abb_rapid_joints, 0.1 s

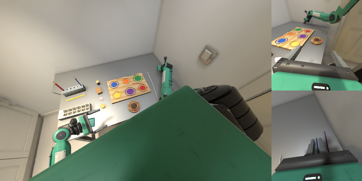R joints 22 15 42 66 16 -50 150, 638 -672 817, 66 -26 -71, -36 -93 0, 15. L joints -10 18 -11 118 82 -75 102, 380 62 944, 5 -95 -32, -99 -1 -12, 110. Torso joints 766. Base. Camera 114 -38 1544, 47 -29 -84, -52 -85 0
T_ROB_R: MoveAbsJ [22.2,14.6,41.6,65.5,16.0,-50.4,150.4], vmax, fine, tool0;
T_ROB_R: g_MoveTo 15.1;
T_ROB_L: MoveAbsJ [-10.4,18.1,-11.3,117.7,81.9,-74.7,102.1], vmax, fine, tool0;
T_ROB_L: g_MoveTo 110.0;
Set_torso [766.1];
Set_base [0.0,0.0,0.0];

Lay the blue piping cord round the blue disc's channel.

T_ROB_R: MoveAbsJ [22.3,14.6,41.7,64.7,16.1,-49.7,150.2], vmax, fine, tool0;
T_ROB_L: MoveAbsJ [-10.4,18.1,-11.4,117.6,81.9,-74.7,102.2], vmax, fine, tool0;
